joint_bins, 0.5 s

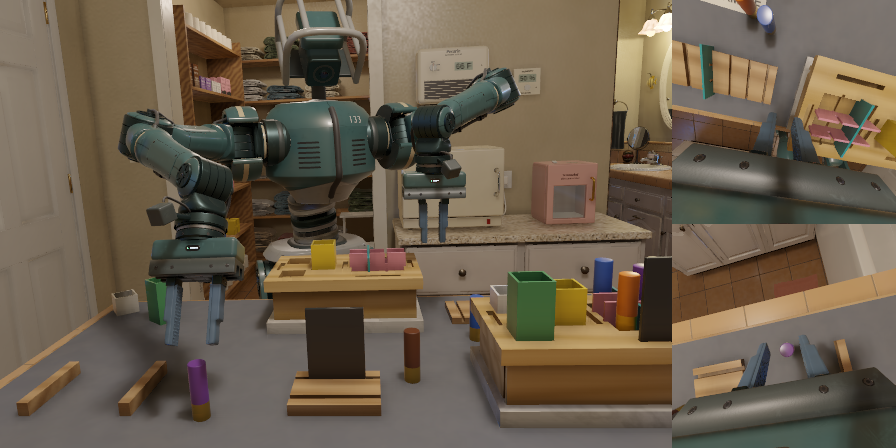R joints 98 42 -113 64 -100 56 52, 670 -388 122, 46 -19 -87, -40 -92 -1, 41. L joints 110 20 -112 88 -69 77 39, 483 65 164, -2 0 -100, -39 -92 1, 22. Torso joints 438. Base. Camera 1280 -406 365, -93 32 -18, 34 94 -4

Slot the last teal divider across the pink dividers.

128 128 128 128 128 128 128 95 110 162 120 100 114 124 70 51 128 128 128 128
